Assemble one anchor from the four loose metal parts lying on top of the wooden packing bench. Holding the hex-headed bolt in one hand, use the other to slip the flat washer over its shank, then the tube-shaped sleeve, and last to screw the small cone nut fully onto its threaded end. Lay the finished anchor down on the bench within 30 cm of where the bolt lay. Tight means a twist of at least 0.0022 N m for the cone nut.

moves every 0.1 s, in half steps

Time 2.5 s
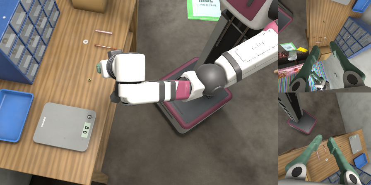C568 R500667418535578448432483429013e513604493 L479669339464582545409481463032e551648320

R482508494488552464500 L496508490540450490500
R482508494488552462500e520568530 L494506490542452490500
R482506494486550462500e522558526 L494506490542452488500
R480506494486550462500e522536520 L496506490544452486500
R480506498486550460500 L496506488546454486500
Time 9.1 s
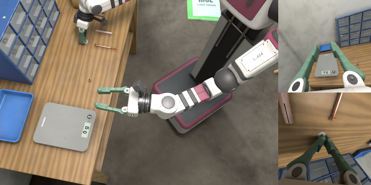C568 R440741410476591467483463409000e512682445 L471680318401500510510500599032e580686337

R500510500
R500510500
R500510500498500498500
R500500500500500498500
hold
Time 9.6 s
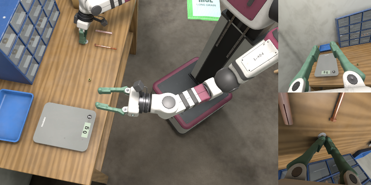C568 R440742410476591467483463409000e512682444 L471680318401500510510500599032e580686337

hold
hold
hold
hold
R500502500
R500504500498500500500
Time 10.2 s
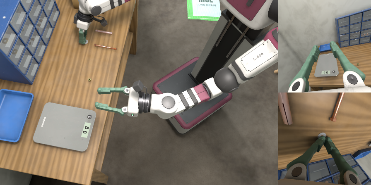C568 R440742410476591467483462409000e512682444 L471680318401500510510500599032e580686337

R500508500
hold
R500510500
R502510502
R506510504
R512510508
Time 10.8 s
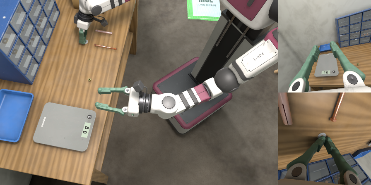C568 R440742410476591466483462409000e512682444 L472680318401500510510500599032e580686337

R520512514
R526512520
R528510522502500498500
R528510522
R530512518 L498500500
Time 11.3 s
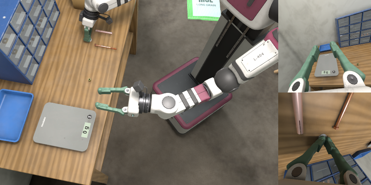C568 R446742414475591466483462409000e518685450 L472680318401500510510500599032e580686337

R534512512
R540512506
R542512500
R544512496
R544512494 L498502500
